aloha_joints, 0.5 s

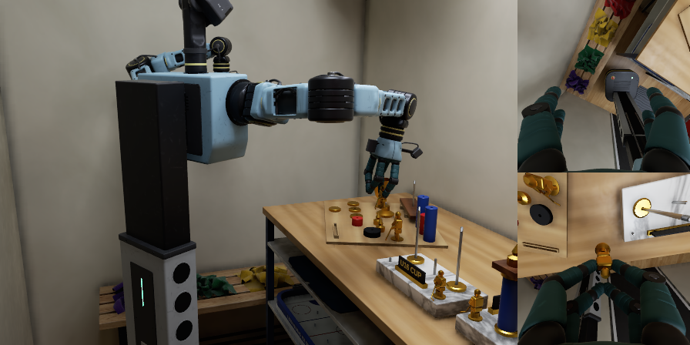R joints 73 115 -78 121 -77 93 -44, 248 -462 197, -19 13 -97, -63 -78 2, 14, tips 19 -14 129, 19 16 131, -19 4 130, -19 -4 130. L joints 117 66 -90 121 -67 105 -32, 368 241 343, 0 0 -100, 0 -100 0, 112, tips 19 66 131, 19 -66 131, -19 -66 131, -19 66 131. Torso joints 785. Base. Camera -836 -1069 534, 71 67 -23, 68 -73 -1
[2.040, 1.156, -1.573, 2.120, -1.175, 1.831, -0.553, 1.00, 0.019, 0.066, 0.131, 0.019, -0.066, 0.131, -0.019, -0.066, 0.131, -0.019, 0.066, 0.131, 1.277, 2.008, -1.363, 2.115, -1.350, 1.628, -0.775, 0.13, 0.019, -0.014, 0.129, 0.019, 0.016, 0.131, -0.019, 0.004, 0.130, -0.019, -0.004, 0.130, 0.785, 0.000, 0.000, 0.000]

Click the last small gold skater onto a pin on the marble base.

[2.038, 1.157, -1.574, 2.121, -1.179, 1.828, -0.554, 1.00, 0.019, 0.066, 0.131, 0.019, -0.066, 0.131, -0.019, -0.066, 0.131, -0.019, 0.066, 0.131, 1.208, 2.108, -1.642, 2.015, -1.504, 1.365, -1.169, 0.00, 0.019, 0.019, 0.107, 0.019, -0.033, 0.085, -0.019, -0.039, 0.082, -0.019, 0.039, 0.084, 0.786, 0.000, 0.000, 0.000]
